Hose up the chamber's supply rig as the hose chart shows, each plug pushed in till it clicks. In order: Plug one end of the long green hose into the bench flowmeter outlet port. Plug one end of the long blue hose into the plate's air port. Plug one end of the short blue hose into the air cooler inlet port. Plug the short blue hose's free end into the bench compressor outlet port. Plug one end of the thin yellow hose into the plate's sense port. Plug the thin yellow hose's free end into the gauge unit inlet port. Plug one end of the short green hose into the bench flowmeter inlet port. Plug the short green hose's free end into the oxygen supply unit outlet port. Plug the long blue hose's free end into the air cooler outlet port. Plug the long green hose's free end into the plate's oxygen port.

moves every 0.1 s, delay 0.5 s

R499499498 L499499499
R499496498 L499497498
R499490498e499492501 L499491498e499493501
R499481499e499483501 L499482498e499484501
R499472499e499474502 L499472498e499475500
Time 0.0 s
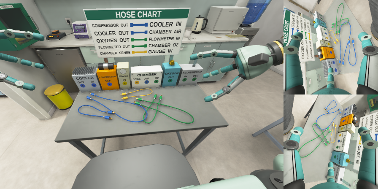C544 R554552325428563528503462593142t500418647i571541647m429541647e634566282 L417539325575556536516538409142t500582647i571459647m429459647e435482284

R499466499e499469503 L499466499e499471499
R499466498e499469504 L499466499e499471499
R499469498e499471503 L499469499e499472500
R499470498e499473502 L499471498e499473502
R499471499e499473501 L499472498e499473503
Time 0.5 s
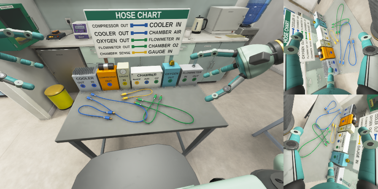C545 R554551325428563528503463593142t500418647i571541647m429541647e634566282 L417538325575556536516538409142t500582647i571459647m429459647e435482283

R499470499e499471501 L499470498e499472502
R499472499e500472500 L499472499e499473503
R499477498e500476498 L499477499e499476506
R499486498e500485498 Le499485507
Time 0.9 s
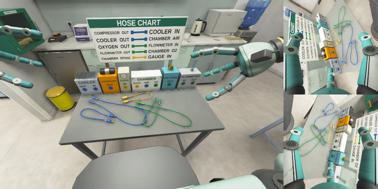C544 R554550325428564528503463593142t500418647i571541647m429541647e634565283 L417537325575556536515538409142t500582647i571459647m429459647e435481282

hold
hold
hold
L499498498
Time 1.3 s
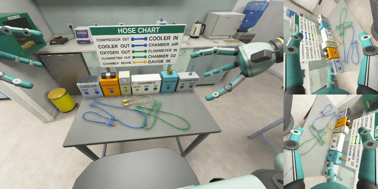C545 R554550325428563528503463593142t500418647i571541647m429541647e634565283 L417537325575556536516538409142t500582647i571459647m429459647e435481282

hold
hold
B503497498
B512488493
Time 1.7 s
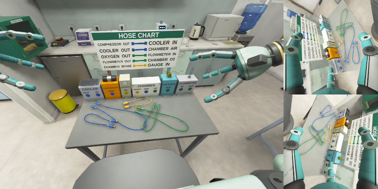C544 R554552325428564528503463593142t500418647i571541647m429541647e634567282 L417539325575556536516538409142t500582647i571459647m429459647e435483284

B523476486
B531467481
B531467481
B524474485
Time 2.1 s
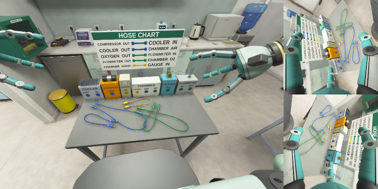C545 R554552325428563528503463593142t500418647i571541647m429541647e634567282 L417539325575556536515538409142t500582647i571459647m429459647e435482284

B512487492
hold
R488491483
hold
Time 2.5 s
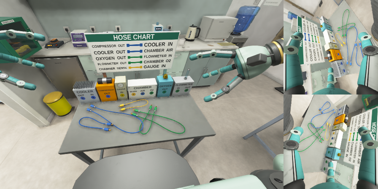C544 R554551327428564528503462592142t500418647i571541647m429541647e636567285 L417539326575555536516538409142t500582647i571459647m429459647e438483287

hold
hold
hold
hold
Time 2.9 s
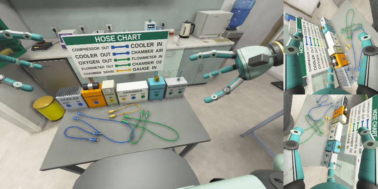C545 R552553323427563527503463593142t500418647i571541647m429541647e630566278 L415539323574557535515537408142t500582647i571459647m429459647e431482279

hold
hold
hold
hold
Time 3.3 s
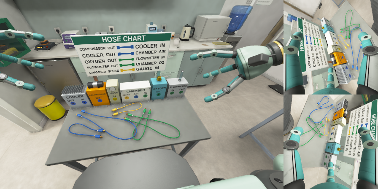C544 R554552326428564528503462593142t500418647i571541647m429541647e636567284 L417539325575555536516538409142t500582647i571459647m429459647e437483286

hold
R501500501t500503499i498499499m502499499 L501499501
Rt500508502i489494503m511494503
Rt500524507i480488506m520488506
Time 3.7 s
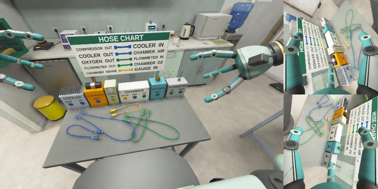C545 R553552325428563528503463593142t500418647i571541647m429541647e633566281 L416539324575556536515538409142t500582647i571459647m429459647e435482283

Rt500526506i480488505m520488505
Ri480488503m520488503
Rt500509500i479488501m521488501
Rt500507499i480488499m520489499
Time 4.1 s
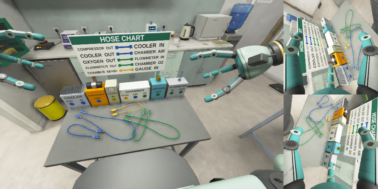C544 R554552326428564528503463593142t500419647i570540647m430540647e634567282 L417539325575556536516538409142t500582647i571459647m429459647e436482284

Rt500507498i482490498m518490498
Rt500510498i483491498m517491498
Rt500511496i485492498m514492498
Rt500511496i486492498m514492498
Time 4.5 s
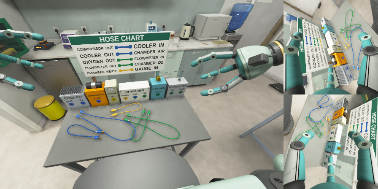C544 R554552325428563528503463593095t500445653i549528652m451528652e634567282 L417539324575556536516538409142t500582647i571459647m429459647e435482283

Ri486492497m514492497
Ri490494497m511493497
hold
hold
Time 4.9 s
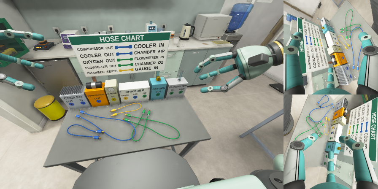C545 R554552325428563528503463593054t500455651i526515651m474515651e634567282 L417539325575556536516538409142t500582647i571459647m429459647e435482283

hold
R499498497
hold
R498497497
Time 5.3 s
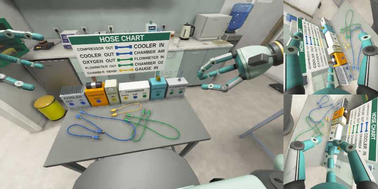C544 R554552325428563528503463593023t500465647i510506648m490506648e634567282 L417539325575556536516538409142t500582647i571459647m429459647e435482283

hold
hold
R499499498
hold
hold
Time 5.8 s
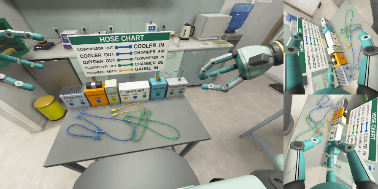C545 R554552325428563528503463593019t500466647i508505647m493504647e634566282 L417539325575556536516538409142t500582647i571459647m429459647e435482283

R498499498500499501500
R495499497499498502500
R490499496497497504500e497503505
R486498495496496506500e497503505
R482498493494494508500e497504505
R479497492492493511500e495507507
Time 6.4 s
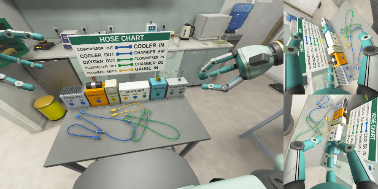C545 R553551325428563528503463593019t500466647i508505647m493504647e634566282 L417539325575556536516538409142t500582647i571459647m429459647e435482283

R475495491490491513500e495508508
R473493490488491515500e493509510
R470490489486490518500e492510511
R469487488484490520500e491513512
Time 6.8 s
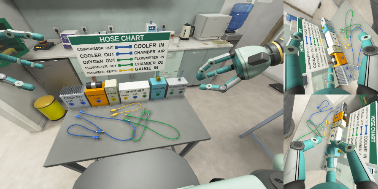C545 R551551324424561524501465594019t500466647i508505647m493504647e633567283 L417539325575556536516538409142t500582647i571459647m429459647e435482283

R468484489481490522500e490514512
R468480490478490524500e488515514
R469476493475491525500e487515515
R471474497472492527500e486517514
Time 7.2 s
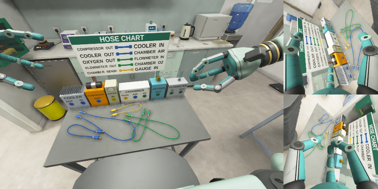C544 R543550321415552510496476597019t500466647i508505647m493504647e632569285 L417539325575556536516538409142t500582647i571459647m429459647e435482283

R473472504468493527500e485518515
R476470511464494528500e484518515
R478471519460496527500e483519515
R480474528457497526500e482520515
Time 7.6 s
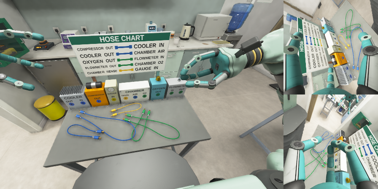C545 R534545318406533493490492599019t500466647i508505647m493504647e629573288 L417539324575556536516538409142t500582647i571459647m429459647e435482283

R481480538453498524500e481520515
R481489547451499522500e480520514
R480500556448500520500e479520514
R478513562445501516500e479520513
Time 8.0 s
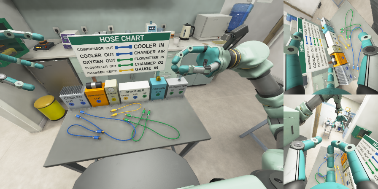C545 R524535318402495478478525594019t500466647i508505647m493504647e625578293 L417539324575556536516538409142t500582647i571459647m429459647e435482283

R475528565443502513500e478520512
R471543565441502509500e478520512
R467558561440501506500e477519511
R462571555440500502500e476517512
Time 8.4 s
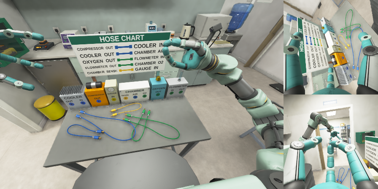C545 R519528331409461488464561571019t500466647i508505647m493504647e620583297 L417539324575556536516538409142t500582647i571459647m429459647e436482283

R458582548440499499500
R454588538441499495500
R452592529442498492500e473506519
R452591518444498489500e472500522
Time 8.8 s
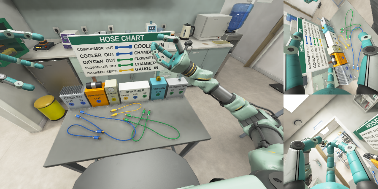C545 R511536353416449518454585524019t500466647i508505647m493504647e613590301 L417539324575556536516538409142t500582647i571459647m429459647e436482283

R453590508446498487500e471496524
R457587497448498484500e471492525
R462583489452498483500
R469578482456498481500
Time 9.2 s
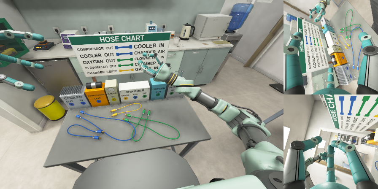C545 R497563370415471544455582466019t500466647i508505647m493504647e606595305 L417539324575556536516538409142t500582647i571459647m429459647e436482283

R476571476460499480500
R484564473464500480500
R490557471467500480500
R495550471471500480500
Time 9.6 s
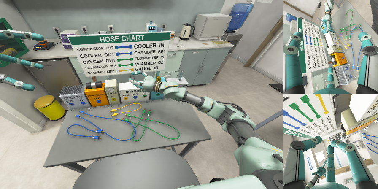C545 R483593373412511547466553423019t500466647i508505647m493504647e597595311 L417539324575556536516538409142t500582647i571459647m429459647e436482283

R499542472475500481500
R502535473479500482500
R504529476482500484500
R505522480485500487500
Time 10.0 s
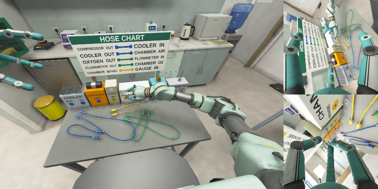C545 R475617366418547532475521406019t500466647i508505647m493504647e589591318 L417539324575556536516538409142t500582647i571459647m429459647e436482283

R505517484489500489500
R505512487492500492500
R503508490494500494500
hold
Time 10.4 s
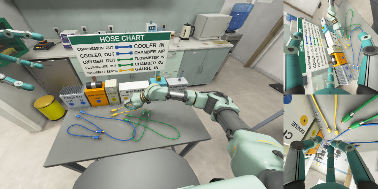C545 R475632357430570516477499403019t500466647i508505647m493504647e583587323 L417539324575556536516538409142t500582647i571459647m429459647e436482283

hold
R501499499
hold
hold
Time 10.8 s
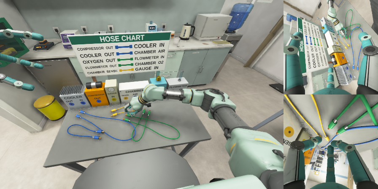C545 R476638352439579507476489404019t500466647i508504647m493504647e579584325 L417539324575556536516538409142t500582647i571459647m429459647e436482283

hold
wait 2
R502498499
hold
hold
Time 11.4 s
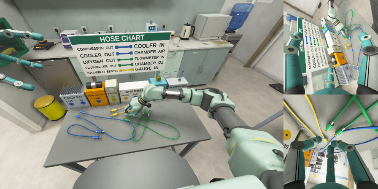C545 R477639351441580505475487404019t500466647i508504647m493504647e578584325 L417539324575556536516538409142t500582647i571459647m429459647e436482283

hold
R500500499
R502507498
R503517498500501500500
R504529498500502500500
R503536498
R502534498
R501525498
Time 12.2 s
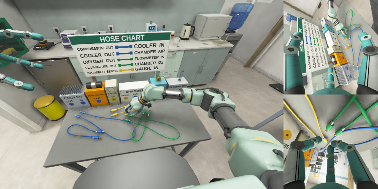C545 R477639351441580505476487404019t500466647i508504647m493504647e579584325 L417539324575556536516538409142t500582647i571459647m429459647e436482283

R501514499
hold
hold
Rt500500499
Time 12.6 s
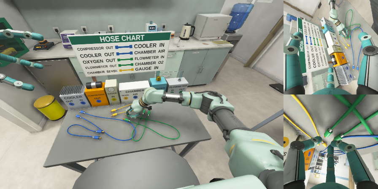C545 R478645351441580505474487404019t500466647i508504647m493504647e579588324 L417539324575556536516538409142t500582647i571459647m429459647e436482283

Rt500501499
hold
R500499498t500504501i496498500m504498500
hold
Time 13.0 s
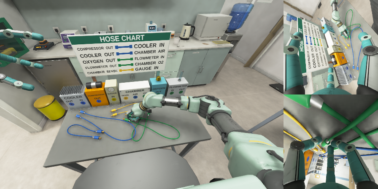C545 R478653351440580506474487404018t500466647i508504647m493504647e578592322 L417539324575556536516538409142t500582647i571459647m429459647e436482283

Rt500504500i496498499
Rt500505500
Rt500506500
Rt500502500
Rt500511496i483491489m518491488
Rt500522489i470483475m531483474
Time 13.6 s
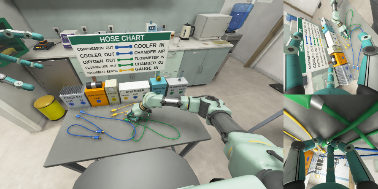C545 R478653351441580506474488404015t500469647i507504648m493503648e578592322 L417539324575556536516538409142t500582647i571459647m429459647e436482283

Rt500526486i466481468m534481467
Rt500521490i471484476m529485475
Rm530484475
hold
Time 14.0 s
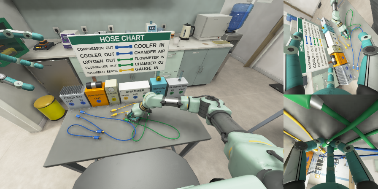C545 R478653351441580506474488404012t500473647i507504648m494503648e578592322 L417539324575556536516538409142t500582647i571459647m429459647e436482283

hold
hold
hold
hold
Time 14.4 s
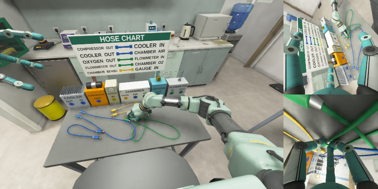C545 R478653351441580506474487404008t500475645i505502647m495501647e578592322 L417539324575556536516538409142t500582647i571459647m429459647e436482283

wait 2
R505489500500502500500
R512480502500505500500
R528471505500510500500
R544470508500515499500
R558474510500519499500
R565479512500521499500
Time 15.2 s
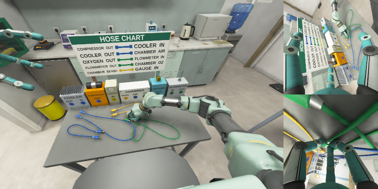C545 R478653351441580506474487404008t500475645i506502647m496501647e578592322 L417539324575556536516538409142t500582647i571459647m429459647e436482283

R568484513500522500500
R569489514500522499500
R568492514500521499500
R568493514500521499500
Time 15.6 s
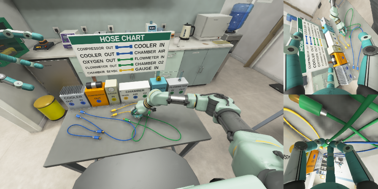C545 R487646353442581512463487408008t500475645i506502647m496501647e585588321 L417539324575556536516538409142t500582647i571459647m429459647e436482283

R568495515500521500500
R568496515500522500500
R568498516499522499500
R568498517499522499500
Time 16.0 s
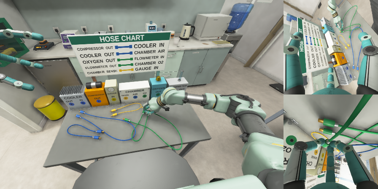C545 R509641358447581525442488419008t500475645i506502647m496501647e601583314 L417539324575556536516538409142t500582647i571459647m429459647e436482283

R568499518499522499500
R567500518500521499500
R566501520500521499500
R565502522500521499500
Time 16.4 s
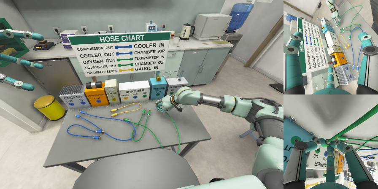C545 R530640364454581537425487435008t500475645i506502647m496501647e614579305 L417539324575556536516538409142t500582647i571459647m429459647e436482283

R563504526500522499500
R558505529500521500500
R544506531500517500500
R529506529500512500500
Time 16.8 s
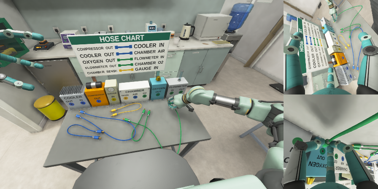C545 R550640369464582544413487452008t500475645i506502647m496501647e623576297 L417539324575556536516538409142t500582647i571459647m429459647e435482283

R514504520500507499500
hold
R501499503
hold
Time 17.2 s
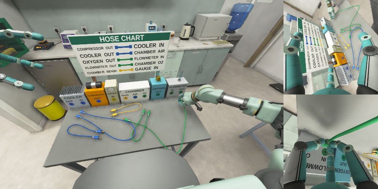C545 R573642379477582552404488476008t500475645i506502647m496501647e626574293 L417539324575556536516538409142t500582647i571459647m429459647e435482283

hold
hold
hold
hold
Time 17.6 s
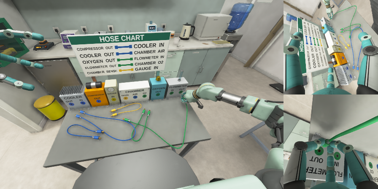C545 R578644385481582553402488485008t500475645i506502647m496501647e624575295 L417539324575556536516538409142t500582647i571459647m429459647e435482283

R498499499
hold
R497498498
R498498498
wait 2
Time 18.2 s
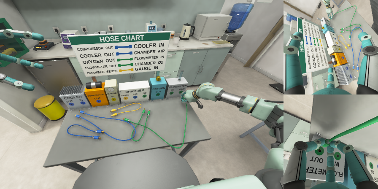C545 R578644386482582554402488485008t500475645i506502647m496501647e624575295 L417539324575556536516538409142t500582647i571459647m429459647e435482283

R501493504501500501500
R502488510503499501500
R501486516
R499490519
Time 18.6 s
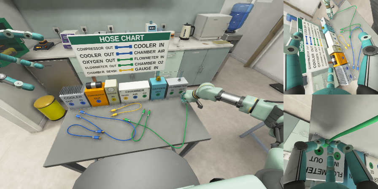C545 R578644386482582554402488485008t500475645i506502647m496501647e624576295 L417539324575556536516538409142t500582647i571459647m429459647e435482283

R497494518
R496497517501500500500
R496498515
R496498514
R496497514i470484475m529484475
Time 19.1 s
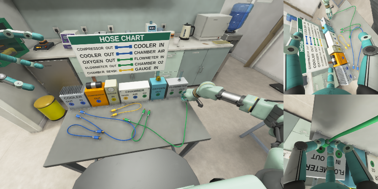C545 R578642388481581555402488484008t500475645i506502647m496501647e624575296 L417539324575556536516538409142t500582647i571459647m429459647e435482283

R496497513t500523489i467482471m532482471
R496497512t500526486i464481466m534481466
Rt500529484i462479461m536479461
hold
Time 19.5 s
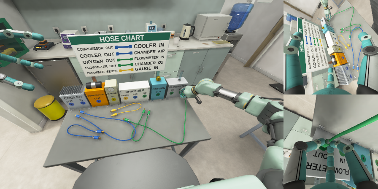C545 R578641394480581556402488484008t500475645i506502647m496501647e621576300 L417539324575556536516538409142t500582647i571459647m429459647e435482283

Rt500528485m536479462
hold
hold
R498497500
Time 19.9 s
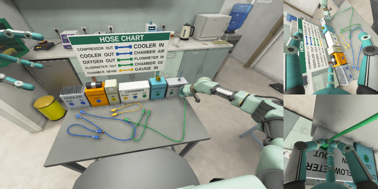C544 R577641398481581555402488484007t500476645i507502647m497501647e618577303 L417538325575556536515538409142t500582647i571459647m429459647e435482284

R499497496
R499497495
hold
R498497496
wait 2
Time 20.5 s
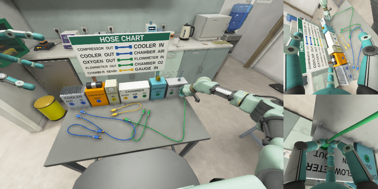C544 R577641399481581555402488484007t500476645i507502647m497502647e618577304 L417539325575556536516538409142t500582647i571459647m429459647e435482285

hold
Rt500491499i493497495m506497494
Rt500483499i501502499m496503499
Rt500483498
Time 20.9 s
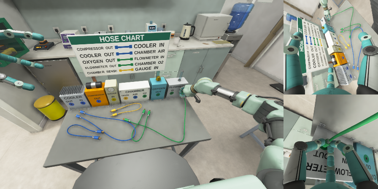C545 R577641396481581556402488484007t500476645i506502647m497501647e619576301 L417539324575556536516538409142t500582647i571459647m429459647e435482283

Rt500488500
Rt500501502
Rt500507503
Rt500508502m501500500
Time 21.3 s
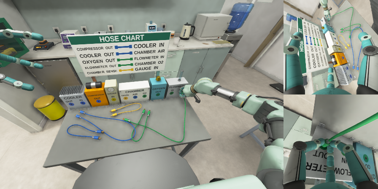C545 R577641396480580556402487483010t500471645i507501647m495500647e619576301 L417539324575556536516538409142t500582647i571459647m429459647e435482283

hold
hold
hold
hold
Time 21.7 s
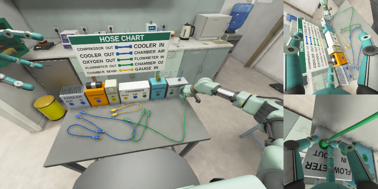C545 R577640396480580556402488484022t500460645i507504647m492504646e619576301 L417539324575556536516538409142t500582647i571459647m429459647e435482283

R500490494500498500500
R502481488500495500500
R505468475500491500500
R509459463500488500500
R513457451500485500500
